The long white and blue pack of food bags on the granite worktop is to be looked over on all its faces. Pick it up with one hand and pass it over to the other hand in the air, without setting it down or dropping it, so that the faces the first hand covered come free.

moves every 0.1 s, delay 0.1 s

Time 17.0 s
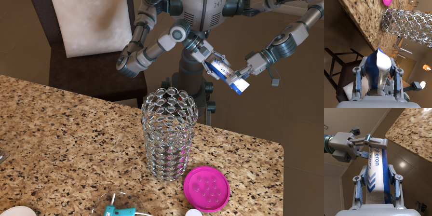C555 R557674415575555463434557451049e463700451 L565677404422554468461419457051e659622478

R499499501500500500500
hold
R495496504500500500528
R488490508
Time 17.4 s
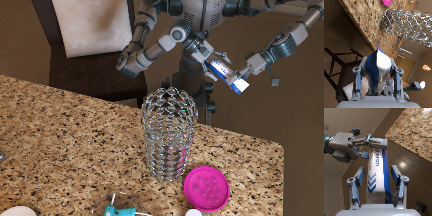C555 R557674415575555463434557451070e463700452 L565677404422554467461418457051e659622478

R479484512
R471480516
R467478520
R464478523
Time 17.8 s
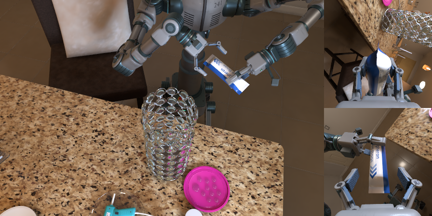C555 R547667421575554462434557451096e455697453 L565677404422554467461418457051e659622478

R465480523
R469482522
R476486519
R483490515
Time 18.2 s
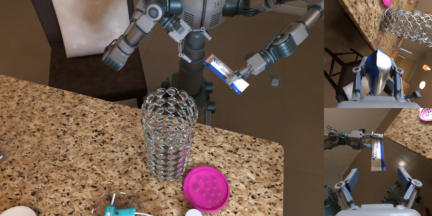C555 R533659430575554462434557451095e445693457 L565677404422554467461418457051e659622478

R489493509 L500498501
hold
hold
hold
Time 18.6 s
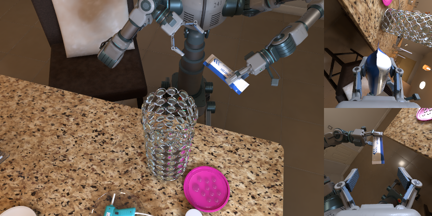C555 R529657433575554463434557450095e443692458 L565677404422554467461418457051e659622478

R500499502
hold
hold
hold
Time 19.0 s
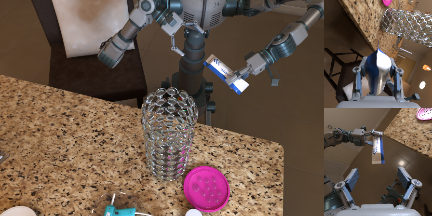C555 R529657433575554463434557450096e443692458 L565677404422554467461418457051e659622478

hold
hold
hold
hold
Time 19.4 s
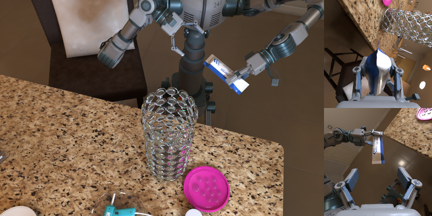C555 R529657433575554463434557450095e443692458 L565677404422554467461418457051e659622478

done
